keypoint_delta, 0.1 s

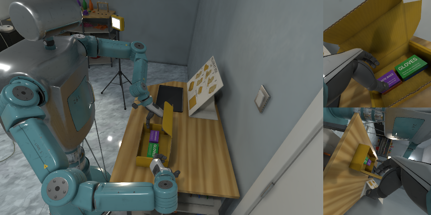R 92 642 450, 58 56 59, -72 1 70, 60, tips 15 9 124, 21 84 125, 4 84 125. L 36 710 731, -2 98 -21, -100 0 7, 60, tips 15 -9 124, 21 -84 126, 4 -84 126. Base. Camera 818, 6 62 78, 100 -9 0

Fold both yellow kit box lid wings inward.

R499500502496500504505500495t500506500i500495500m500495500 L501498504503500505490500496t500495500i500505500m500505500 B500500500
